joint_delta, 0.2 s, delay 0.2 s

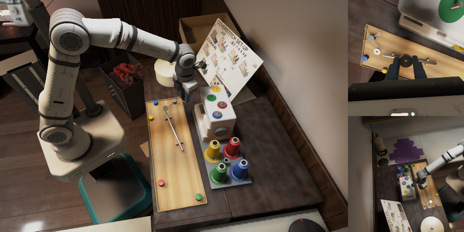R joints -73 25 99 0 56 -17, 210 508 1057, -1 0 -100, 100 1 -1, 27. Torso joints 537. Base. Camera 721 135 1762, -52 31 -80, 57 82 -5

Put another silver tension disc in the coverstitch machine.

R527563295497640414494 B500500500
